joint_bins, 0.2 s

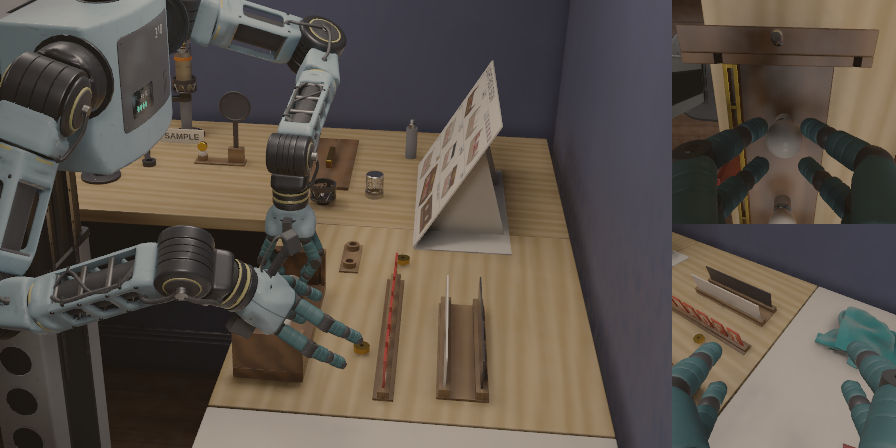R joints -16 30 26 123 70 -72 52, 457 -311 224, 65 48 -59, 60 -80 1, 98, tips 19 -57 132, 19 58 132, -19 58 132, -19 -58 132. L joints 71 32 -106 117 63 -75 -84, 324 67 77, 0 0 -100, 100 9 0, 25, tips 18 21 131, 19 -21 131, -19 -20 131, -19 20 131. Torso joints 789. Base. Camera 668 -1361 895, -17 88 -44, 98 19 1

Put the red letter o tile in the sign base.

152 139 95 118 118 124 130 189 128 134 128 128 123 128 128 123 128 128 133 128 138 141 144 142 145 118 145 43 128 124 128 128 132 128 128 132 128 128 124 128 128 128 128 128
